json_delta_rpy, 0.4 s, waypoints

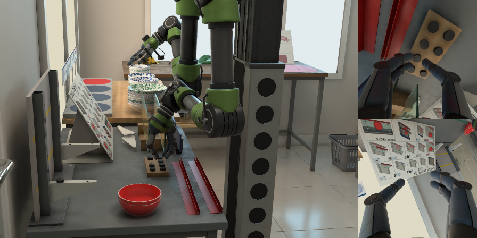R 273 -433 286, 64 55 -53, -46 83 31, 52, tips 0 -35 145, 12 34 147, -12 34 147. L 206 -26 10, 0 0 -100, 95 32 0, 17, tips 0 18 146, 12 -17 147, -12 -17 147. Base. Camera 395 1522 591, -15 -95 -28, -99 15 2

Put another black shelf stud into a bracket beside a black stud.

{"right": {"position": {"x": 0.0, "y": -0.2, "z": -0.1}, "thumb": {"thumb_x": 0.0, "thumb_y": -0.2, "thumb_z": 0.0}, "index": {"index_x": 0.0, "index_y": 0.3, "index_z": 0.0}, "middle": {"middle_x": 0.0, "middle_y": 0.3, "middle_z": 0.0}}, "left": {"position": {"x": 1.0, "y": -1.1, "z": -16.4}, "thumb": {"thumb_x": 0.0, "thumb_y": -0.1, "thumb_z": 0.0}, "index": {"index_x": 0.0, "index_y": -0.5, "index_z": 0.0}, "middle": {"middle_x": 0.0, "middle_y": -0.5, "middle_z": 0.0}}, "base": {"forward": 0.1, "left": 0.0, "turn_left": 0.0}}
